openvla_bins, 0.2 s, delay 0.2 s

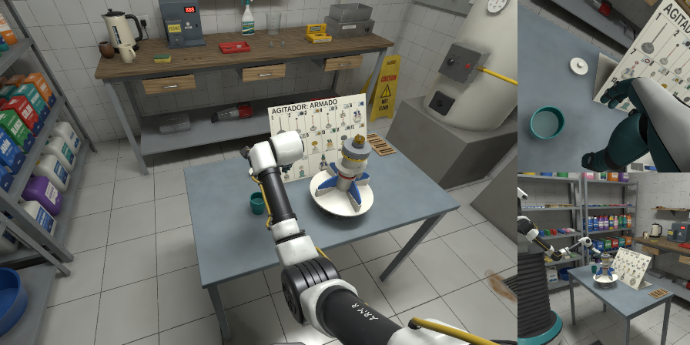R 55 19 807, 1 75 66, -1 -66 75, 76, tips 15 1 125, 23 92 125, 6 92 125, -10 40 66, -22 39 59. Base. Head -18 42. Camera 733, 1 -72 -70

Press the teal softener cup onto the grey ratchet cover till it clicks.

122 134 131 130 120 121 202 128 128 128 128 128 128 128 128 128 128 128 128 128 128 128 128 128 128 128 128
